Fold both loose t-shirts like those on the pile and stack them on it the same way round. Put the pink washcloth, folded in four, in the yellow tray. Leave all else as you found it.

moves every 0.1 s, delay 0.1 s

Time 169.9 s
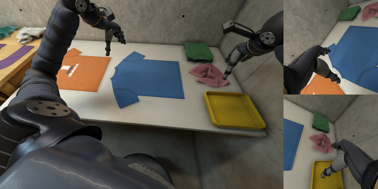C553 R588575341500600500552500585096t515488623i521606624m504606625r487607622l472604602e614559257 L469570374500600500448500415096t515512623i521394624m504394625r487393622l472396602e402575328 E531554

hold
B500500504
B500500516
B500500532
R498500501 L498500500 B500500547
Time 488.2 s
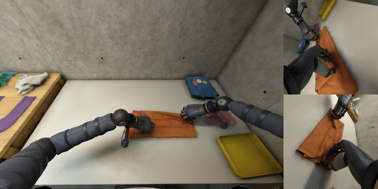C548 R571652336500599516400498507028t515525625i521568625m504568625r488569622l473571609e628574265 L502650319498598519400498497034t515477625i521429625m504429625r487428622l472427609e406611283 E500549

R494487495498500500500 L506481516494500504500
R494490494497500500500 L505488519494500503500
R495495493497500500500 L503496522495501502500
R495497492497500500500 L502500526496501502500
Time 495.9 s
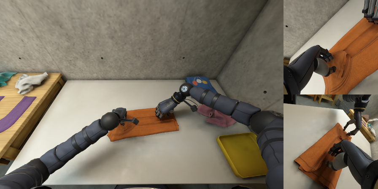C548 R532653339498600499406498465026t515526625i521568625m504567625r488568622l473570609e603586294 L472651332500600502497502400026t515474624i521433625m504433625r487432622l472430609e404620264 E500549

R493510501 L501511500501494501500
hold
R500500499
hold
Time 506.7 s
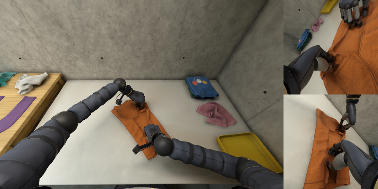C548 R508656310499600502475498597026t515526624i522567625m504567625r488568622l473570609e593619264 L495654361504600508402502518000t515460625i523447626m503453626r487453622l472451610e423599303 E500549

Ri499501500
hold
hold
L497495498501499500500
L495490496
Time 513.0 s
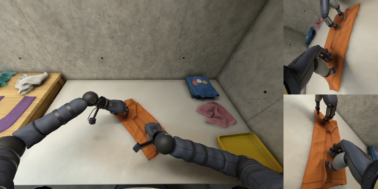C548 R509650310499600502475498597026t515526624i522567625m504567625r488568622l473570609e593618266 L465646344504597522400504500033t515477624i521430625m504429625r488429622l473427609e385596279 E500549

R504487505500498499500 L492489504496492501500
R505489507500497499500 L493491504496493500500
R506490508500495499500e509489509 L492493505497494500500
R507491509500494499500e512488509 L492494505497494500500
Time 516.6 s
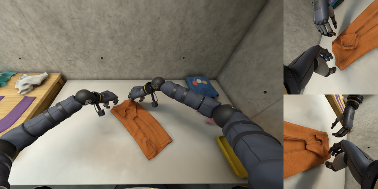C548 R489641365493595529400494496030t515524624i521569625m504569625r488570622l473572609e578591305 L451642356491598518426506433030t515476625i521431625m504431625r488430622l472428609e382596274 E500549

R488503512501493501500 L500505501501497500500
R488503512501493501500 L501505502501496500500
R488504511501494500500 L500505502501497500500
R489504510501494500500 L500506502501498500500
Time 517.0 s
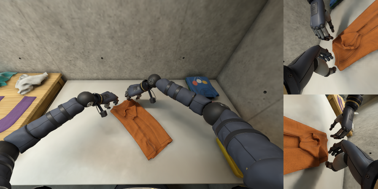C548 R484642370489595529401493486030t515524624i521569625m504569625r488570622l473572609e569591308 L451644357490598519430507429030t515476625i521431625m504431625r488430622l472428609e383598274 E500549

R490506510500495501500 L500507502500498500500
R490509509500495501500 L501508502500498500500
R491513508500496501500 L502510501501498500500
R491515508500496501500 L502512501501498499500
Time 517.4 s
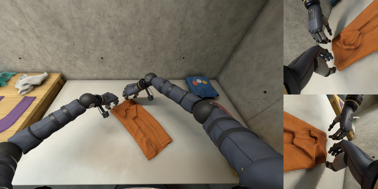C548 R480646374486595528403492478030t515524624i521569625m504569625r488570622l473572609e559591309 L452648358490597520432508427030t515476625i521431625m504431625r488430622l472428609e385600273 E500549

R492517507500497500500 L502513501
R493516505500497500500 L501511502
R496510503 L501507501
hold
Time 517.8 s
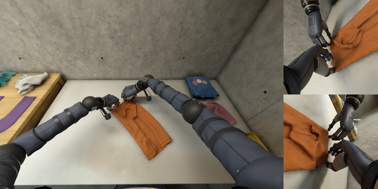C548 R477652377484595527404491474030t515524624i521569625m504569625r488570622l473572609e549591309 L452652359490598520433508426030t515476625i521431625m504431625r488430622l472428609e387602273 E500549

hold
L501499499501499500500
hold
L500500500500500500500
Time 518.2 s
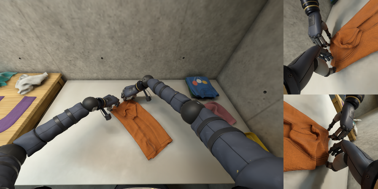C548 R477652377484595528404492474030t515524624i521569625m504569625r488570622l473572609e549591309 L452652358490597521433509426030t515476625i521431625m504431625r488430622l472428609e387602273 E500549

hold
hold
R500505501499500500500 L499504500499500500500
R499510501499500499500e488495503 L498509500498500499500
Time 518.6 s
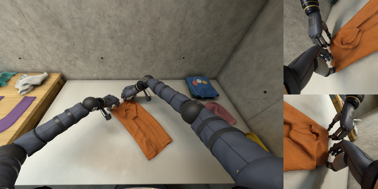C548 R477653377484595527404491474030t515524624i521569625m504569625r488570622l473572609e548591309 L452653359490598520433508426030t515476625i521431625m504431625r488430622l472428609e386602273 E500549

R497512502498500498500e483491501 L498511501498500499500
R498510502498500498500e480492501 L498510501498500499500
R498506501e486496500 L499506500
Re495499500 L499504499499500500500
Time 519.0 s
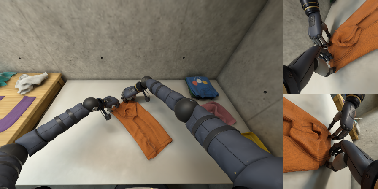C548 R476657378486596525404493474030t514524624i521569625m504569625r488570622l473572609e541588310 L452656359492598518433508426029t515475624i521431625m504431625r488430622l472428609e387602274 E500549

hold
L499504501
Rt501501500
Rt501505500i500497500m500496500r500495500l500496500 Lt501496500i500503500m500504500r500504500l500504500
Ri500496500m500495500l500495500 Lt501495500i500504500m500505500r500505500l500505500
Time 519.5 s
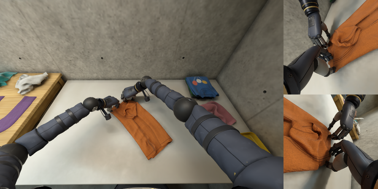C548 R476656378487596525404493474030t514524624i521569625m504569625r488570622l473572609e541587311 L452656359491598517433507426029t514475624i521431625m504431625r488430622l472428609e387602274 E500549

Ri500496500m500495500r500494500l500495500 Li500504500m500505500r500505500l500505500
Rt501505500i500496500m500495500r500494500l500495500 Lt501495500i500504500m500505500r500505500l500505500
Rt501505500i500496500m500495500r500494500l500496500 Lt501496500i500504500m500505500r500505500l500505500
Rt501505500i500495500m500495500r500494500l500496500 Lt501496500i500504500m500505500r500505500l500505500
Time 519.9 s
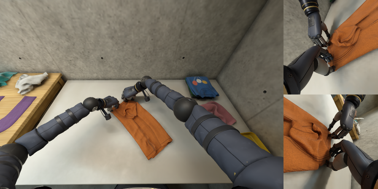C548 R476656378487596525404493474021t514528624i521565625m504562625r488562622l472565609e541587311 L452656359491598517433507426018t514470624i521436625m504437625r488437622l472435609e387602274 E500549

Rt501505500i500495500m500495500r500494500l500496500 Lt501496500i500505500m500505500r500505500l500505500
Rt501506500i500495500m500495500r500494500l500496500 Lt501495500i500505500m500505500r500505500l500505500
Rt501506500i500494500m500495500r500494500l500496500 Lt501495500i500505500m500505500r500505500l500505500
Rt501506500i500494500m500495500r500494500l500496500 Lt501495500i500506500m500505500r500506500l500505500
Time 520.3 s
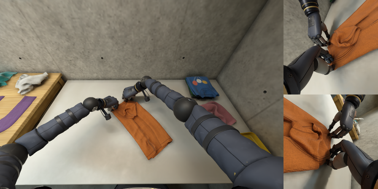C548 R476656378486596525404493474011t514533625i521561626m504556626r488554622l472560609e541587311 L452656359492598517433507426009t514466624i521441626m504443625r488443622l472441609e387602274 E500549

Rt500506500i500493500m500494500r500494499l500496500 Lt501495500i500506500m500505500r500506500l500505500
Rt500507499i500497499m500494499r500495499l500496500 Lt501495500i500506500m500506500r500506500l500505500
Rt500507499m500494499l500496500 Lt501494500i500507499m500506500r500506500l501505500
Rt500507500l500495500 Lt501493500i500508498l501505500
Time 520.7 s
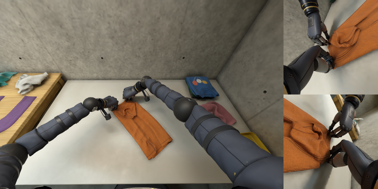C548 R475656378486596525404492474001t515538625i521558627m504550625r487548621l472555609e541587311 L452656359492598517433507426000t514462625i521446627m504449626r487450622l472447609e387602274 E500549

Rt500507500m500497500l500495500 Lt501492499m500503499
Rt501507499l501496500 Lt502488496i499508497m500503498
Rt502509496i499493498m501497499 Lt504474489i498516494m501507496
Rt503525490i499483495m501493496 Lt506462480i497523489m501510494
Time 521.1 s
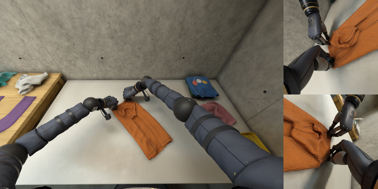C548 R475656378486596525404492474000t514542626i521559626m503548626r488547621l472550609e541587311 L452656359492598517433507426000t513461625i522448626m504452625r487454622l473451609e387602274 E500549

Rt505537482i498477491m501489494 Lt507460478i496524488m501511494
Rt505540479i498475489m501489493 Lt507462479
Ri495476489
Ri492478490m499490494
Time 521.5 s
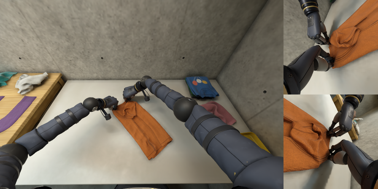C548 R475656378486596525404492474000t516548624i526557627m506546625r488547621l473549609e541587311 L452656359492598517433507426000t513458625i523448626m506452626r487454622l473451609e387602274 E500549

Rt505535480i494476489
hold
hold
R502498501 L499496500
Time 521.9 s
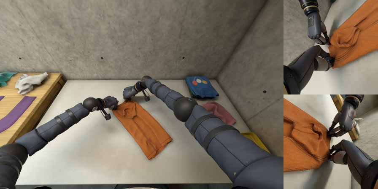C548 R475656378486596525404492474000t514548624i524558627m504546625r488547621l473549609e541587311 L452656359492598517433507426000t513458625i523448626m506452626r487454622l473451609e387602274 E500549

R502492501 L500490501
R504492503500502500500 L502491504500501500500
R506495503500503500500 L504495506500503500500
R508499504500504500500 L505499507500504500500
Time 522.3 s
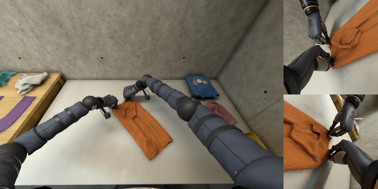C548 R477653378487596525403493476000t514548624i524558627m504546625r488547621l473549609e546587311 L452653359492598517432507427000t513458625i523448626m506452626r487454622l473451609e387601275 E500549

R509500505500504500500 L506500509500505500500
R511501507500505500500 L508500511500506500500
R512500507501506500500 L509500512500506500500
R513500506500507500500 L510500512500506500500
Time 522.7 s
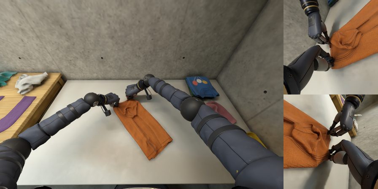C548 R481653381488596526402493483000t514548624i524558627m504546625r488547621l473549609e550588311 L455653364493598517427507432000t513458625i523448626m506452626r487454622l473451609e390601280 E500549

R515500506500507500500e515499501 L511500512500507500500
R515500506500507500500e516498501 L512499513500507500500
R516500507500507500500 L512500514500507500500
R517500506500508500500 L513500513500508500500
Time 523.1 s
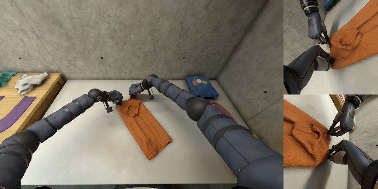C548 R488654383491596527400493493000t514548624i524558627m504546625r488547621l473549609e557588311 L460653369495598518420507440000t513458625i523448626m506452626r487454622l473451609e395600286 E500549

R518500505500508500500 L514500513501508500500
R518500505500508500500 L515500513501508500500
R518500504500508500500 L515500513500508499500
R518500504500508500500 L515499512500508499500
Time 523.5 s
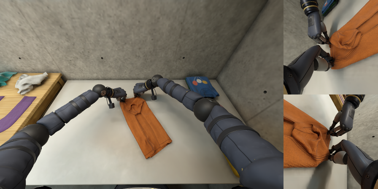C548 R495653386495596528400493505000t514548624i524558627m504546625r488547621l473549609e564589310 L466653375497598519413507450000t513458625i523448626m506452626r487454622l473451609e402599292 E500549

R518500503500508500500 L516500511500508500500
R518500502500508500500 L516500511500508500500
R518500501500508500500 L516500510500508500500
R517500501500508500500 L515499509500508500500
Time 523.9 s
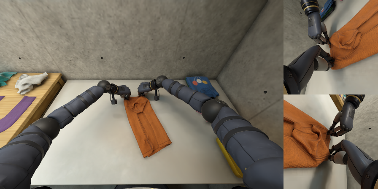C548 R503654387498596528402493517000t514548624i524558627m504546625r488547621l473549609e572589308 L473653380500598519408507461000t513458625i523448626m506452626r487454622l473451609e410598298 E500549

R517500501500508500500 L515500508500508500500
R516500500500508500500e517495498 L515500508500507500500
R515500499500507500500 L515500507500507500500
R514500499500506500500 L513499506501507500500
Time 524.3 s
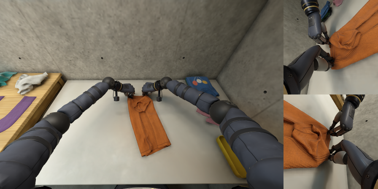C548 R511653387501596528405493529000t514548624i524558627m504546625r488547621l473549609e579587307 L480653384502598518404507472000t513458625i523448626m506452626r487454622l473451609e419597303 E500549

R513500499500506500500 L512499505501506500500
R512500498500506500500 L511500504500505500500
R511499498500505500500 L511499504500505500500
R509500498500504500500 L509500503500504500500
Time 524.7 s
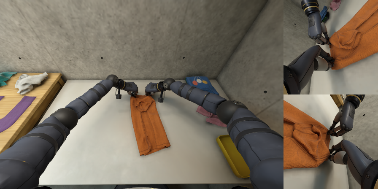C548 R516653386504596528407493537000t514548624i524558627m504546625r488547621l473549609e584587305 L485653386504598518402507481000t513458625i523448626m506452626r487454622l473451609e425595306 E500549

R507500499500503500500 L507500502500503500500
R504500499 L504500501500502500500
hold
hold
